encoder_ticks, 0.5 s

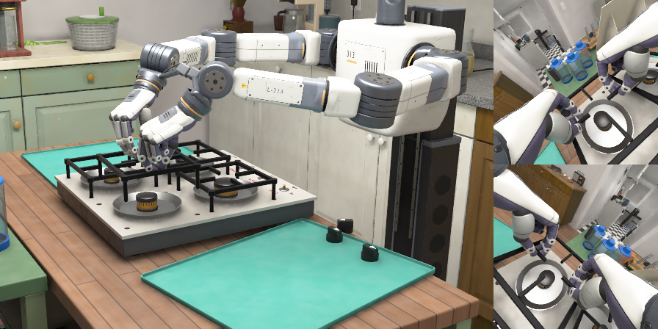R joints 93 10 -89 50 81 -54 31, 762 2 169, -1 17 -98, 96 26 4, 1, tips 17 38 123, 22 56 125, 8 51 124, -10 43 56, -22 42 51. L joints 88 24 -79 56 78 -57 22, 767 118 169, 0 -18 -98, -97 24 -4, 1, tips 15 -37 124, 24 -55 126, 5 -51 124, -10 -43 55, -22 -42 51. Torso joints 641. Base. Camera 1369 1450 628, -50 -81 -30, -85 52 1
3105,2160,1033,2613,2971,1437,2402,1,17,38,123,22,56,125,8,51,124,-10,43,56,-22,42,51,3049,2318,1153,2689,2940,1396,2300,1,15,-37,124,24,-55,126,5,-51,124,-10,-43,55,-22,-42,51,641,0,0,2048

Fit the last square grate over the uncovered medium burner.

3059,2129,1028,2575,2941,1482,2402,0,13,73,104,20,39,118,5,40,118,-10,43,56,-21,41,52,3000,2318,1160,2664,2934,1444,2258,0,16,-73,105,19,-32,114,5,-40,118,-10,-43,55,-21,-41,52,641,0,0,2048
